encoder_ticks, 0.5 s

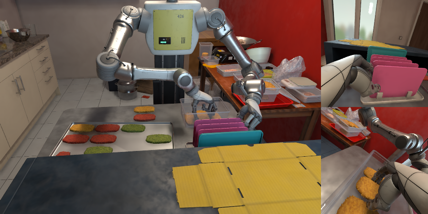R joints 62 27 -85 112 56 -45 9, 459 126 31, 0 2 -100, -3 100 2, 56, tips 13 14 134, 26 86 136, 7 86 136, -11 45 62. L joints 14 40 -26 109 28 -36 67, 665 218 82, 28 -68 -68, -96 -21 -19, 15, tips 16 -35 134, 26 -66 135, 6 -66 136, -11 -43 71. Torso joints 842. Base. Camera 1420 -132 614, -87 4 -48, 5 100 -1
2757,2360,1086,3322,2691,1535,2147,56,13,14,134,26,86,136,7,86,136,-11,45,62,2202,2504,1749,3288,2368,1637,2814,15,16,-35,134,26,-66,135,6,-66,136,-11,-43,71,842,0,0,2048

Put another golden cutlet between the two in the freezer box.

2755,2360,1085,3322,2688,1535,2148,54,12,14,134,26,85,136,7,86,136,-11,45,62,2215,2524,1736,3285,2403,1642,2804,5,17,-40,134,26,-61,135,6,-60,136,-10,-43,72,842,0,0,2048
